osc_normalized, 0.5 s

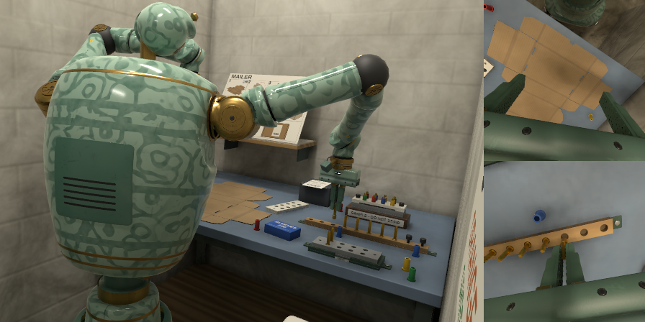R 358 -504 876, 1 1 -100, 31 95 1, 7. L 349 -15 1093, 0 0 -100, 0 100 0, 110. Base. Camera -804 -455 1203, 96 21 -18, 23 -97 7

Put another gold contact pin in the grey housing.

[-0.466, -0.060, 0.206, -0.003, 0.006, 0.001, 1.00, 0.000, 0.000, 0.000, 0.000, 0.000, 0.000, -1.00, 0.000, 0.000, 0.000]
